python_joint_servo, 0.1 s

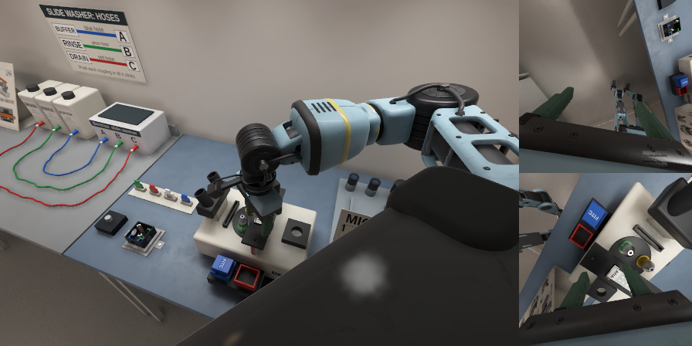R joints 94 51 -95 120 -99 83 -18, 378 -212 187, 0 0 -100, 100 -3 0, 60. L joints 113 68 -76 120 108 -109 56, 348 326 406, 0 -1 -100, 0 -100 1, 110. Torso joints 504. Base. Head -32 44. Camera 102 -43 653, 61 -38 -69, -53 -85 0
right.servo_j([1.646, 0.884, -1.664, 2.103, -1.727, 1.449, -0.314])
right.gripper.move(0.060)
left.servo_j([1.970, 1.187, -1.324, 2.103, 1.877, -1.898, 0.975])
left.gripper.move(0.110)
torso.move(0.504)
base.move(0.000, 0.000, 0.000)
head.move(-0.559, 0.768)

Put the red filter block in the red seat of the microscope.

right.servo_j([1.626, 1.020, -1.652, 2.103, -1.732, 1.444, -0.186])
head.move(-0.561, 0.770)
